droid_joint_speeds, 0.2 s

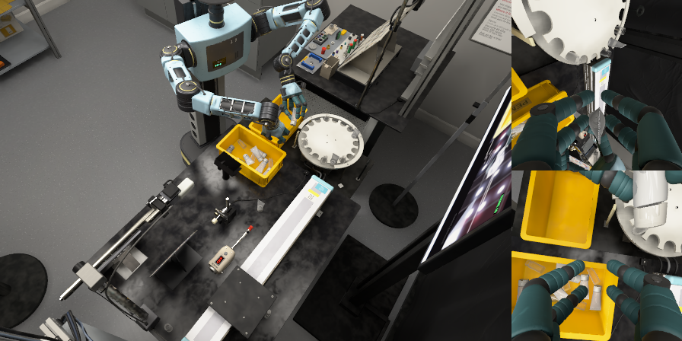R joints 102 21 -97 63 120 -82 14, 561 -50 988, -8 36 -93, 90 43 8, 25, tips 18 -22 131, 19 20 130, -19 20 130, -19 -19 130. L joints 128 35 -119 120 58 -55 -74, 553 62 1037, 77 -19 -61, 64 19 75, 7, tips 19 12 129, 19 -10 128, -19 -17 131, -19 18 131. Torso joints 634. Base. Camera 1170 -691 2110, -40 35 -85, 60 80 5

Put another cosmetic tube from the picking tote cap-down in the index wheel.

[-0.26, 0.57, -0.09, 0.58, -0.13, 0.57, 0.00, 0.81, 0.000, 0.010, -0.002, 0.000, -0.010, -0.003, 0.000, -0.008, -0.001, 0.000, 0.010, -0.003, -0.33, 0.04, 0.27, -0.23, 0.09, -0.09, 1.38, 0.95, 0.000, 0.000, 0.000, 0.000, 0.000, 0.000, 0.000, 0.000, 0.000, 0.000, 0.000, 0.000, 0.004, 0.000, 0.000, 0.00]
